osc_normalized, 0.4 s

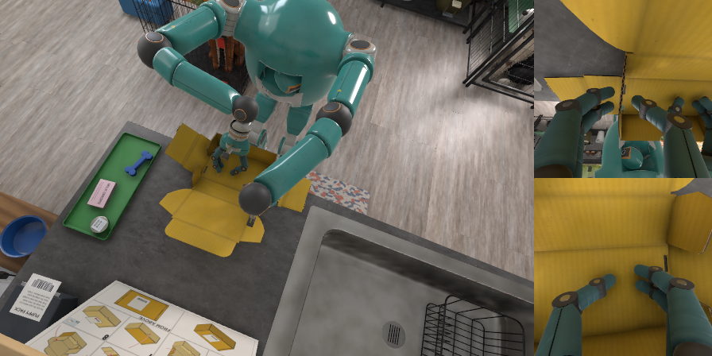R 541 -25 20, 40 -9 -91, 1 -99 10, 26, tips 0 -19 143, 12 23 147, -12 25 145. L 585 113 54, -40 -3 -91, 3 -100 2, 23, tips 0 20 145, 12 -19 147, -12 -20 146. Base. Camera 862 175 829, -39 -8 -92, -37 92 8

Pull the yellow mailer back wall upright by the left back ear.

[0.000, 0.000, 0.000, 0.000, 0.000, 0.000, 0.50, 0.000, 0.000, 0.000, 0.000, 0.000, 0.000, 0.000, 0.000, 0.000, -0.003, -0.002, 0.001, 0.000, 0.000, 0.000, 0.86, 0.000, -0.047, 0.000, 0.000, 0.044, 0.000, 0.000, 0.042, 0.000, 0.000, 0.000, 0.000]
